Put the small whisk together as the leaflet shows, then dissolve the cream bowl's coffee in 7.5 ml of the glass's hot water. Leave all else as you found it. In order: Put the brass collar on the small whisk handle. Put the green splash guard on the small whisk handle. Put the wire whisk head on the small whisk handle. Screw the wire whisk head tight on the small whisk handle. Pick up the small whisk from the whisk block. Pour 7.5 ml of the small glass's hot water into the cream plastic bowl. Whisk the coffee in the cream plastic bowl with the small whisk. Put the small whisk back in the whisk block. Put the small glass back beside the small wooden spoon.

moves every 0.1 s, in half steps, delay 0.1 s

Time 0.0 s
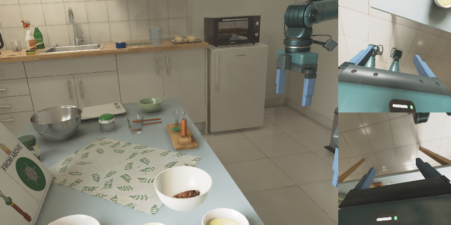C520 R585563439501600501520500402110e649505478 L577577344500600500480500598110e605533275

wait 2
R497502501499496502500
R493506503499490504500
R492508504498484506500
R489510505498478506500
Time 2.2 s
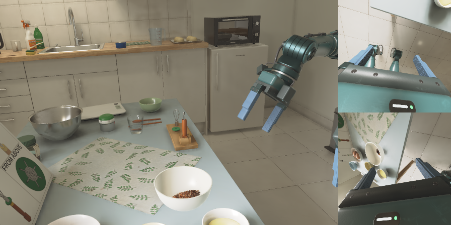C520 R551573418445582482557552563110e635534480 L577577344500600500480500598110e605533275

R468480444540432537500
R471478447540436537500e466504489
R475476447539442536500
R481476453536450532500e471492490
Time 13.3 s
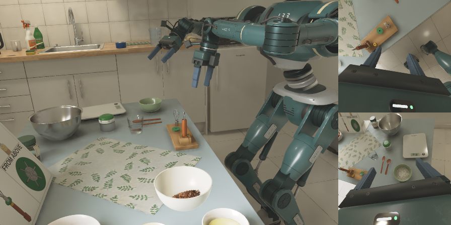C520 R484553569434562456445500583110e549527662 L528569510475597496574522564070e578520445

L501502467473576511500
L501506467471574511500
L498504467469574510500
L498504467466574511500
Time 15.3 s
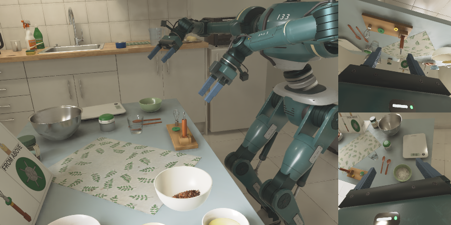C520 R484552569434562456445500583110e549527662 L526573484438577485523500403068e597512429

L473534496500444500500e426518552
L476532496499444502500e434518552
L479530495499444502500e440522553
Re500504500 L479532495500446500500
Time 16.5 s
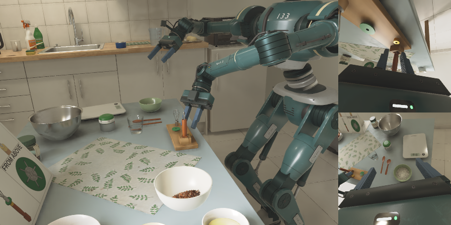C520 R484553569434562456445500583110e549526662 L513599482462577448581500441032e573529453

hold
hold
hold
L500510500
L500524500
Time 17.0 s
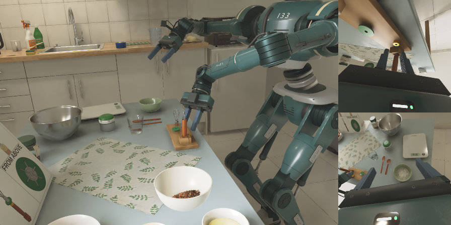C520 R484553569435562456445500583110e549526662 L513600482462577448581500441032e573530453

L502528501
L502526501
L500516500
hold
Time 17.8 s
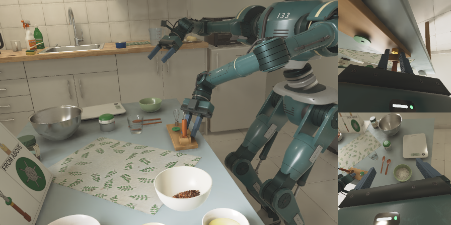C520 R484553569434562456445500583110e549526662 L513606482462577448581500441019e573534454

hold
hold
hold
L500500500500500500494
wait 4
L503458499
L507416500
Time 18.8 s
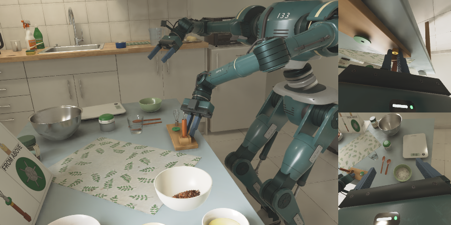C520 R484553569434562456445500583110e549526662 L513605482462577448581500441016e573532453

L516406501
L522414503500502500500
L518434495498516499500
L509456487498532499500
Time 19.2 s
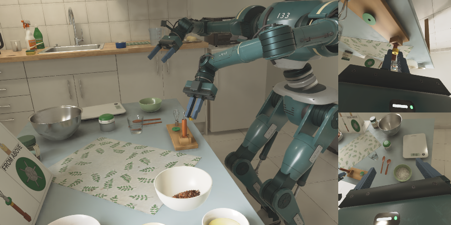C520 R484553569434562456445500583110e549526662 L517585482460577449579501439016e576521447

L502476482500544500500e545468448
Re498504499 L499484480501550498500
L498486482501554498500
L498488482500554500500
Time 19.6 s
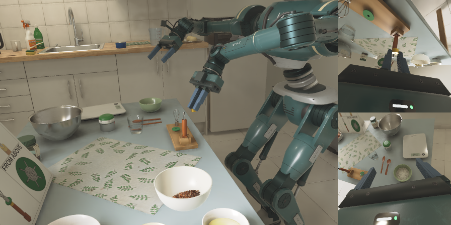C520 R484553569435562456445500583110e549526662 L517579478446577466554500416016e588516435

L498488482502552501500
L501490484500546500500e560484461
L501494488500530500500
L501496496500514500500
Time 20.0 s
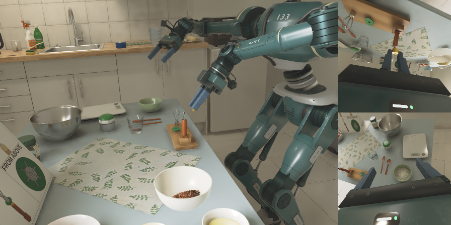C520 R484553569434562456445500583110e549527662 L517577475437576487520500402016e600514427

L499500497
hold
L500500500500500500500
L500500500
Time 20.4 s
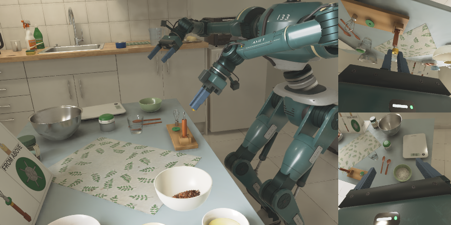C520 R484553569434562456445500583110e549527662 L517577474436576490516500401016e600514427

L498500499
L483502496
L467502495
L462500496
L466500496
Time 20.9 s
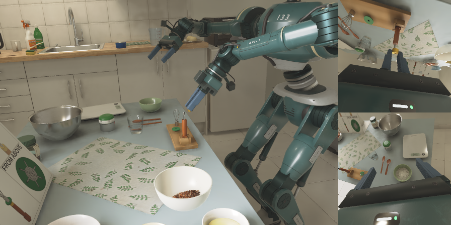C520 R484553569434562456445500583110e549527662 L511577473437577490516500401016e597514428

L479500495
L489500498
hold
hold
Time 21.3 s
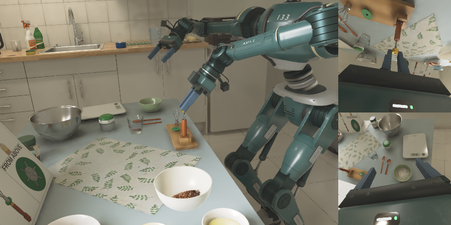C520 R484553569434562456445500583110e549527662 L508577473436576490516500401016e596514429

hold
L500502500
L500504500
L500504500
L500506500
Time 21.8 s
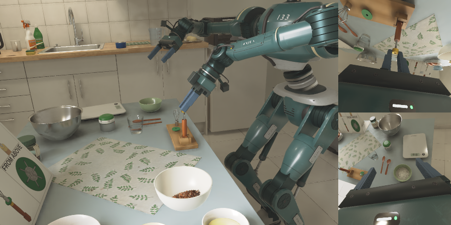C520 R484553569434562456445500583110e549527662 L508578473436576490516500401016e596515429

L502506501
L502506501
hold
hold
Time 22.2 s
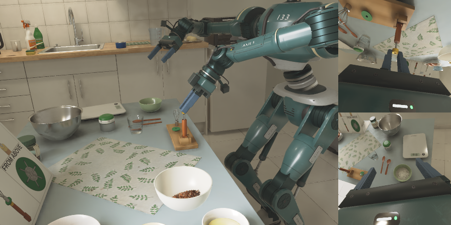C520 R484553569434562456445500583110e549527662 L508579473436577490516500401016e596515430

hold
L500512500
L500522500
L500524500
L500520500
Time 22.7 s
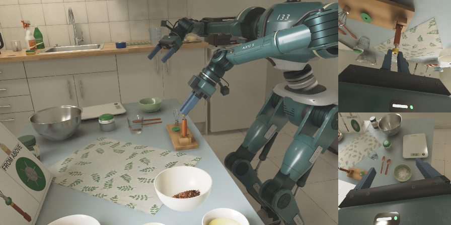C520 R484553569434562456445500583110e549527662 L508582473436577490516500401016e595517430

L500514500
L498506499
L500502500
hold
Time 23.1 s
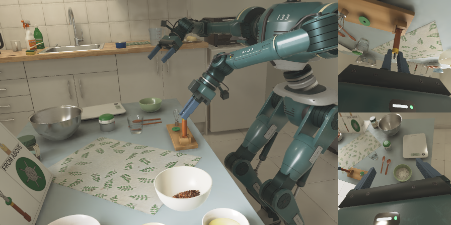C520 R484553569434562456445500583110e549527662 L508584473436576490516500401016e595518430

hold
hold
L500502500500500500522
hold
hold
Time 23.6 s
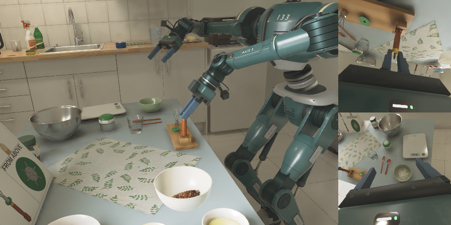C520 R484553569434562456445500583110e549527662 L508585473436576490516500401024e595518430

hold
hold
hold
L517498504500502500500
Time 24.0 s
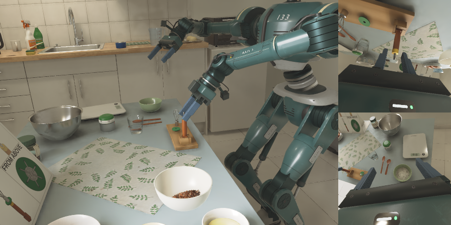C520 R484553569434562456445500583110e549527662 L508585473436576490516500401038e595518430

L545494516
L547494541500512500500
L518500577500528500500
L493508599501538498500
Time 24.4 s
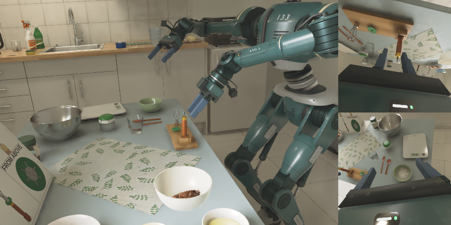C520 R484553569434562456445500583110e549527662 L516584483435576497505500400038e596518429

L484512602501542498500
L475518580500534500500e454498536
L466526542500518500500e461504532
L459534514e472520524
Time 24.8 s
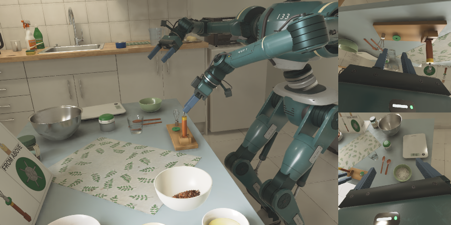C520 R484553569434562456445500583110e549526662 L510588499437577512482500402038e586519437

Re500506500 L456544497
L463550494
L475558498
L486552500
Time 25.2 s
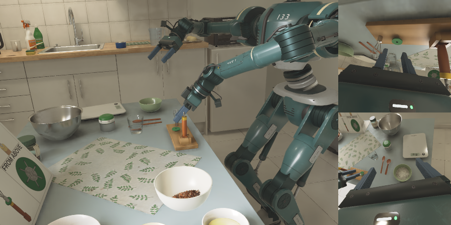C520 R484553569434562456445500583110e549526662 L502599499437577512481500402038e582527441

L494540501
L498524499
L500512500
L500504500
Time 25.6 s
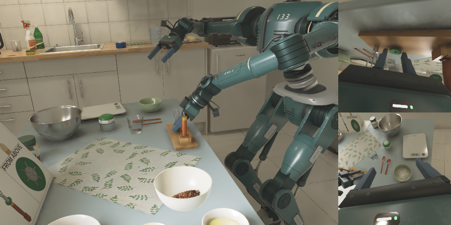C520 R484553569434562456445500583110e549526662 L501605499437577512481500402038e581531442

hold
hold
L500500500500500500489
hold
hold
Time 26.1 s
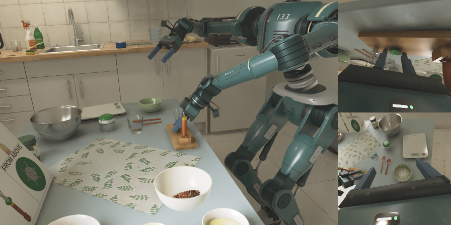C520 R484553569434562456445500583110e549526662 L501606499437577512481500402031e581531442

hold
hold
L500500500500500500494
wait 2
L506460499
L516422501
L534414506
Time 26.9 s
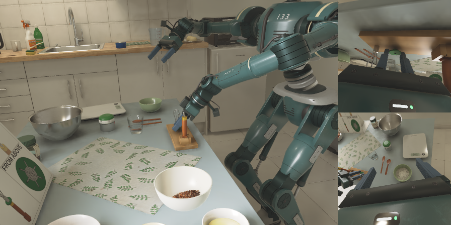C520 R484553569435562456445500583110e549526662 L502599499437576512481500402031e582525440

L550426505
L550434490500494500500
L543446471500486500500
L530462438500476500500
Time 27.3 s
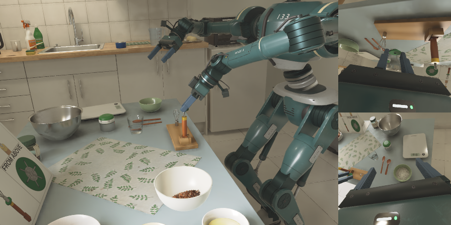C520 R484553569434562456445500583110e549526662 L512584498436576510484500401031e589517434

L519474411500468500500
L512482407500466500500
L510484417498468499500e536484479
L507490447498478499500
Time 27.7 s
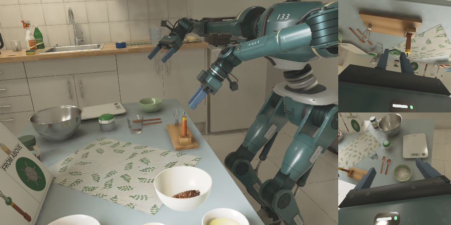C520 R484553569434562456445500583110e549526662 L516578480436576495508500400031e599514427

L504496473500488500500
L502498489500496500500
hold
L500500500
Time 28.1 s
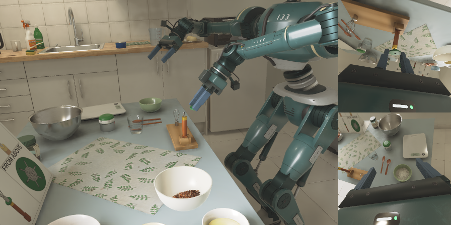C520 R484553569434562456445500583110e549527662 L517577474436577490516500401031e601513427

hold
L496500499
L482502498
L467502495
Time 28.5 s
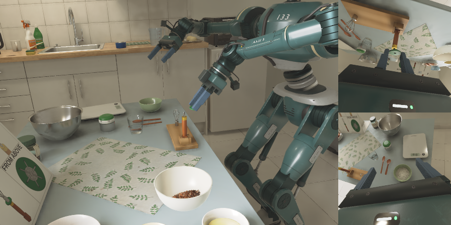C520 R484553569434562456445500583110e549527662 L516577474437577490516500401031e600514427

L463500494
L467500495
L478500497
L489500498
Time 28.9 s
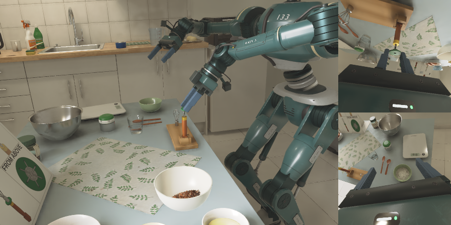C520 R484553569434562456445500583110e549527662 L509577473437577490516500401031e596514429

L496500499
hold
L500500500
hold
L500500500500500500509
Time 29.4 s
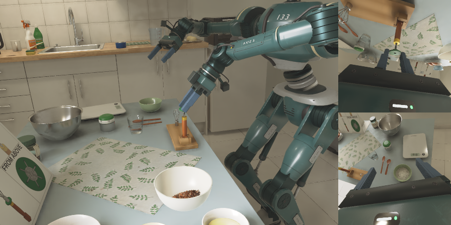C520 R484553569434562456445500583110e549527662 L508577473436577490516500401031e596514429

L500502500
L500504500
L502504501
L502506501
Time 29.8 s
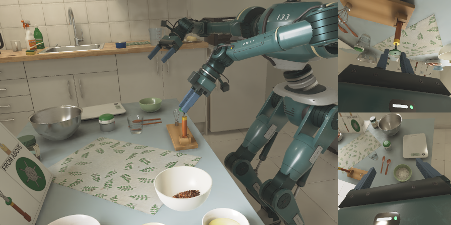C520 R484553569434562456445500583110e549527662 L508578473436577490516500401031e596514429

L500508500
L500506500
hold
hold
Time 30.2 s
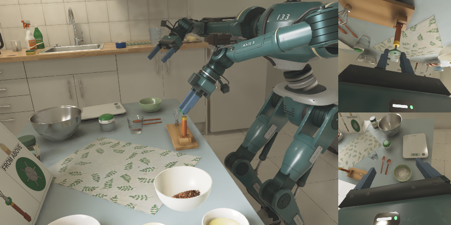C520 R484553569434562456445500583110e549527662 L508579473437577490516500401031e596515430

hold
L500512500
L500520500
L500516500
hold
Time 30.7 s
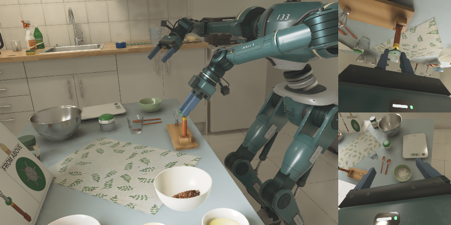C520 R484553569434562456445500583110e549527662 L508581473437577490516500401031e595516430

L500502500
hold
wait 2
L500500500500500500521
hold
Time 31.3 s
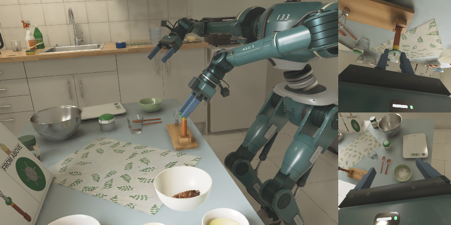C520 R484553569434562456445500583110e549527662 L508582473436577490516500401031e595517430

hold
hold
hold
hold
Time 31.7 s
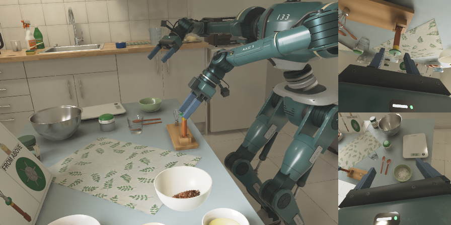C520 R484553569434562456445500583110e549527662 L508582473436577490516500401052e595517430

L514498505500498500488
L543494512503496499500
L546494517516480498500
L524498518538454497500
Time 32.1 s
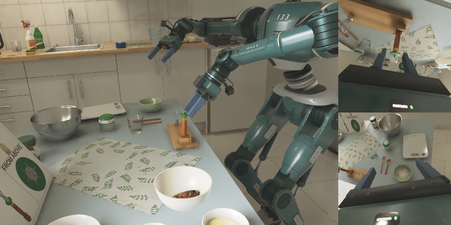C520 R484553569434562456445500583110e549527662 L515581475437577490523505403040e598517428

L503502521553434497500
L494502523555426497500e475522515
Re500498500 L492502526554424495500e473516518
L490502525552422494500
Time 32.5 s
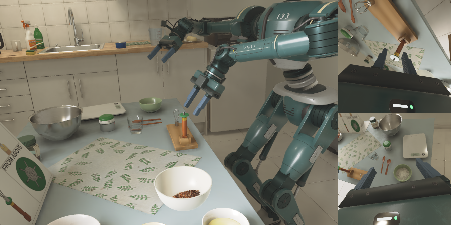C520 R484552569434562456445500583110e549526662 L515581480445583491568538437040e594521430

L490502525551422493500
L490500525547422495500
L490502525544420496500
L490502525545418494500e475518522
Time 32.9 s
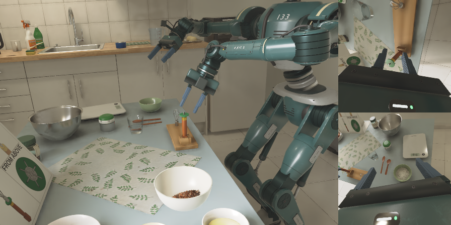C520 R484553569434562456445500583110e549526662 L513582486454589492589546504040e588527435

L490502525541418494500e473512525
L490500525538418494500
L490500525538418494500
L490500525536416493500
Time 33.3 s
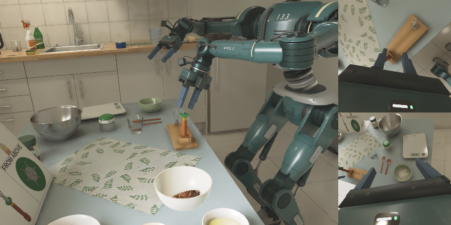C520 R484553569434562456445500583110e549526662 L511582491464593494567530568040e583531440

L492502526532414492500
L490502525530412491500e477514530
L491500523527412492500e476508532
L490500525526412491500e478510533
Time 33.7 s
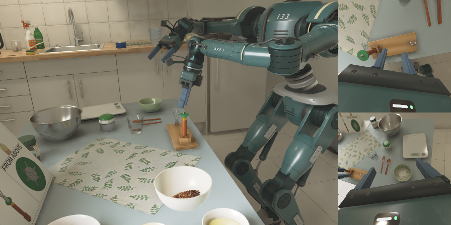C520 R484553569434562456445500583110e549526662 L509582497474596496509507599040e577534448

L492500526523412491500
L492500526522410493500
L491500523520410492500
L490500525517410490500
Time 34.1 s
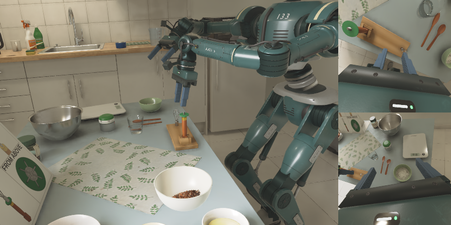C520 R484553569434562456445500583110e549526662 L507582502483599497444493583040e573538456

L492500526514410490500e477502540
L492500526511408491500e481500538
L493500522510408490500e484504538
L494502520508408488500e483502539
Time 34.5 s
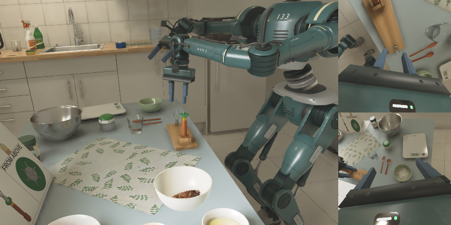C520 R484553569434562456445500583110e549526662 L505582508494600499404495526040e568539465

L493510517504424491500
L493522514502452494500
L495526511501476498500
L497518505500490500500
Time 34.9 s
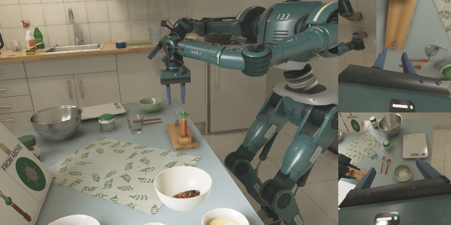C520 R484553569434562456445500583110e549526662 L504586511500600500401500485040e566540471

L501508503
hold
hold
hold
L500520500
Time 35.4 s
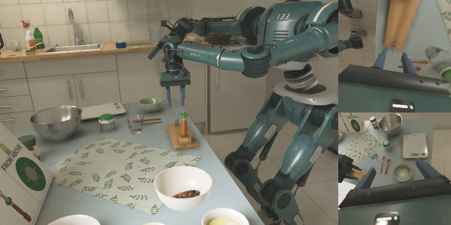C520 R484553569434562456445500583110e549526662 L504587511500600500401500484040e566541471

L500540500
L500546500
L500542500
L500526500
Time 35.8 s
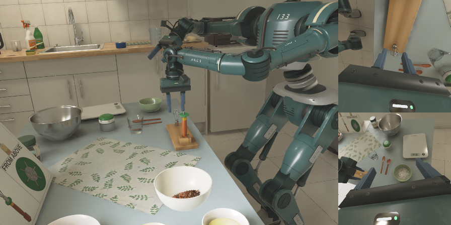C520 R484553569434562456445500583110e549526662 L504595511500600500401500484040e567545472

hold
hold
L500500500502500501481
hold
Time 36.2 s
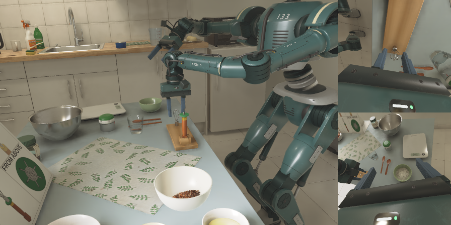C520 R484553569434562456445500583110e549526662 L504597511500600500401500484037e568546472

hold
hold
hold
hold
L498480499500500500496
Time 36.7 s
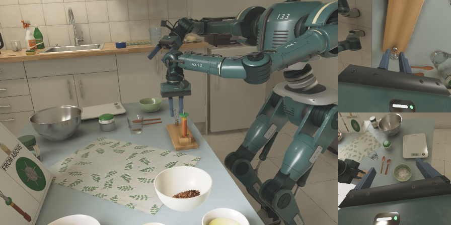C520 R484553569434562456445500583110e549526662 L504597511500600500401500484024e568546472

L499458497
L503434485
L507418468e500458468
L509420443
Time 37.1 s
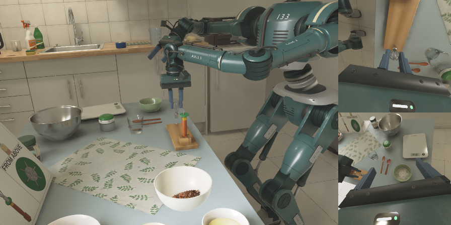C520 R484553569434562456445500583110e549526662 L504584508499600500401499484024e567540468

L511430423
L514436415499498497500
L514442415e520460449
L513460420e526462448
